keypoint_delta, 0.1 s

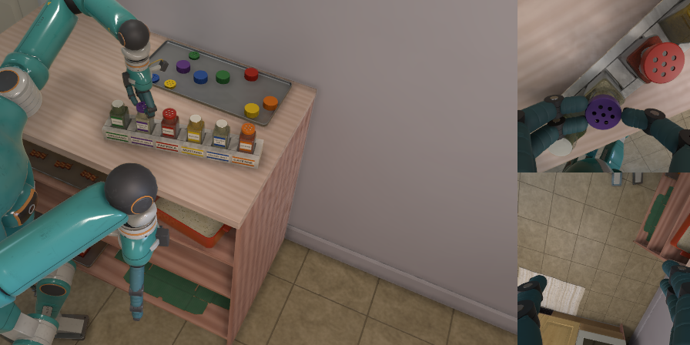R -133 797 440, 0 100 0, 5 0 100, 126, tips 0 -75 146, 12 74 147, -12 74 147. L -239 957 1027, 0 100 -1, 56 -1 -83, 33, tips 0 26 129, 12 -24 131, -12 -23 130. Base. Camera 1947, 6 76 65, 100 -8 0

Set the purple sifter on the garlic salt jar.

R500500500 L501491499502500497494500508t500504500i500497500m500497500 B500500500
